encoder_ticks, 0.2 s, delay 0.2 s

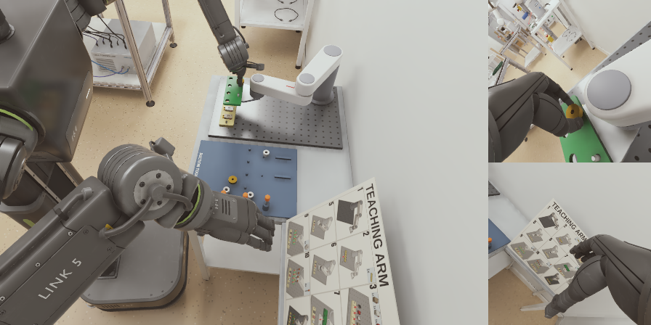R joints 147 79 -129 129 80 -73 50, 444 -301 355, 1 0 -100, 100 0 1, 81, tips 13 -10 103, 18 89 104, 3 90 105, -11 90 102, -24 88 86. L joints 110 40 -143 105 72 -78 148, 487 325 119, 0 0 -100, -15 -99 0, 11, tips 13 -22 104, 13 -55 104, 6 -36 58, -8 -34 52, -18 -33 47. Torso joints 766. Base. Camera 439 -487 807, 5 57 -82, 100 -5 2
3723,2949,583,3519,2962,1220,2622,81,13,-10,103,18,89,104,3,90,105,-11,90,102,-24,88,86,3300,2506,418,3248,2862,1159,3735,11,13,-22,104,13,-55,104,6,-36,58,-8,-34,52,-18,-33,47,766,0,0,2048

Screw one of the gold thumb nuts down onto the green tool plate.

3723,2949,583,3518,2962,1221,2622,81,13,-10,103,18,89,104,3,90,105,-11,90,102,-24,88,86,3328,2771,416,3391,2475,1448,3166,0,13,-34,101,14,-48,103,6,-37,55,-8,-34,49,-17,-34,45,766,0,0,2048
